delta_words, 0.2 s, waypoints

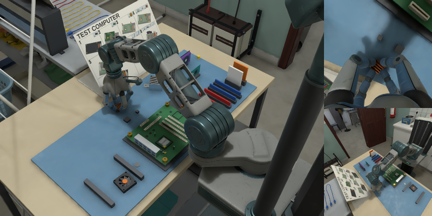R -171 1040 1025, 4 100 -6, -83 0 -56, 23, tips 0 -21 156, 21 0 157, 0 21 157, -21 0 157. Base. Camera 1070, 0 72 70, 100 -1 0

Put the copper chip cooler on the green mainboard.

R right 3 up 15 near 1 cw 1 close 14t500523487i466500477m500466477r534500477 B500500500
